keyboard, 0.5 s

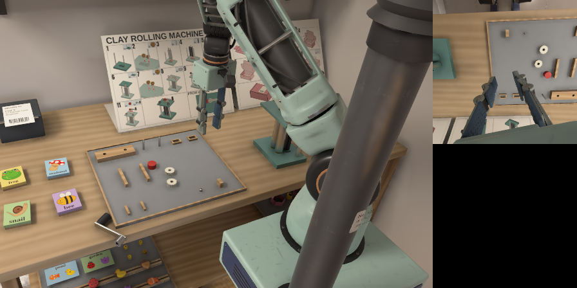R 32 557 894, 0 100 0, -76 0 -65, 40. Base. Camera 698, 5 57 82, 100 -9 0

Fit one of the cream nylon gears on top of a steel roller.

> a83 f61 s49 q9
